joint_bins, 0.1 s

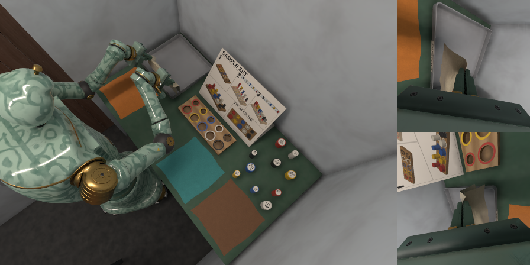R joints 58 1 -60 91 52 -124 17, 561 9 177, 63 -7 -77, -77 7 -64, 2. L joints 34 10 -14 110 48 -116 141, 577 201 180, 64 -5 -77, 77 -8 64, 2. Torso joints 344. Base. Camera 229 -536 1164, 23 25 -94, 71 -70 -1

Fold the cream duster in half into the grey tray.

128 128 128 128 128 128 128 7 128 128 128 128 128 128 128 2 128 138 131 128
